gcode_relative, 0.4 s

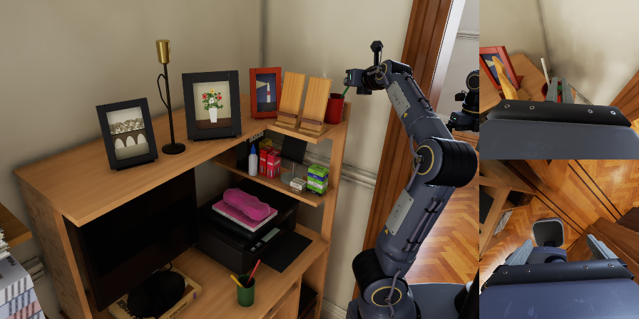R 420 -202 505, 0 0 -100, 0 -100 0, 110. L 545 153 699, 93 15 -34, 10 -98 -16, 6. Camera -558 597 1034, 88 -7 -48, -9 -100 -1

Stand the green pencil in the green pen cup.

T2 G91 G1 X-29.0 Y-11.5 Z65.4 A0.1 B0.1 C-0.5 S0.4
